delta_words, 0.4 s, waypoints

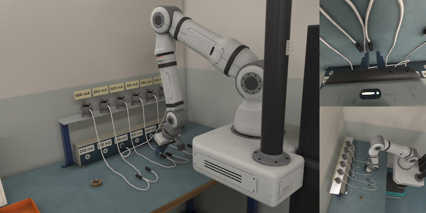R -30 520 1158, -36 81 46, -78 0 -63, 21. Camera 545, -1 26 96, 100 6 0

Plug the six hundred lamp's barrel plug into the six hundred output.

R right 9 down 7 near 5 tipaway 0
